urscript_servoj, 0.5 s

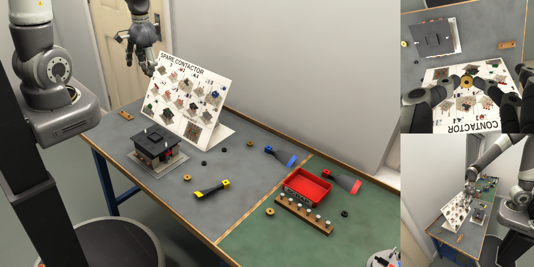R joints -16 4 -6 133 -12 50 -85, 420 70 308, 1 1 -100, 14 99 1, 21, tips 0 -24 175, 30 95 176, 0 20 177, -30 94 176. Torso joints 825. Base. Camera -154 -890 831, 52 60 -60, 75 -66 -1
servoj([-0.2846, 0.0743, -0.1025, 2.3139, -0.2044, 0.8691, -1.4896])
rq_move(221)
set_thumb([0.000, -0.024, 0.175])
set_index([0.030, 0.095, 0.176])
set_middle([0.000, 0.020, 0.177])
set_ring([-0.030, 0.094, 0.176])
set_torso([0.825])
set_base([0.000, 0.000, 0.0000])

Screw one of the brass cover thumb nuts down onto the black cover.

servoj([-0.0436, 0.2239, -0.2401, 2.3813, -0.0508, 0.6327, -1.5672])
rq_move(245)
set_thumb([0.000, -0.014, 0.171])
set_middle([0.000, 0.004, 0.171])
set_base([0.000, 0.000, 0.0001])
